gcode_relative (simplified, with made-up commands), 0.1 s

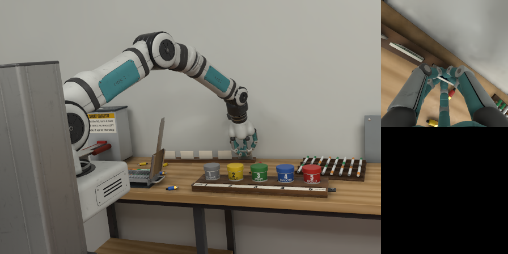R 807 -229 43, 38 1 -93, -25 -96 -12, 9, tips 0 -12 145, 6 -3 142, 8 9 144, -9 11 145, -14 -3 145. Base. Camera -590 -599 427, 91 38 -18, 37 -92 -9

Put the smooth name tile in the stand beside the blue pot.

G91 G1 X-1.0 Y-0.3 Z-0.1 A0.0 B0.0 C0.0 S0.0
M100 (index) 1.5 -0.4 0.7
M100 (middle) 0.5 1.4 0.9
M100 (ring) -0.9 0.9 0.9
M100 (little) -1.3 -0.3 0.7
